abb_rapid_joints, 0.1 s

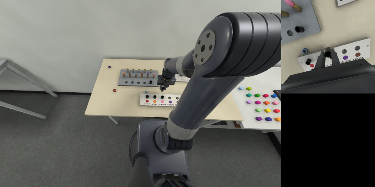R joints -1 21 111 0 47 1, 392 7 86, 0 0 -100, 0 -100 0, 21. Torso joints 505. Base. Camera 7 156 664, 50 2 -87, 4 -100 0
MoveAbsJ [-1.0,21.4,111.4,0.3,46.9,0.8], vmax, fine, tool0;
g_MoveTo 20.7;
Set_torso [505.1];
Set_base [0.0,0.0,0.0];

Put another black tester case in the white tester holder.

MoveAbsJ [6.5,19.2,116.7,-0.3,43.9,-6.3], vmax, fine, tool0;
g_MoveTo 0.0;
Set_base [0.0,-0.1,0.0];
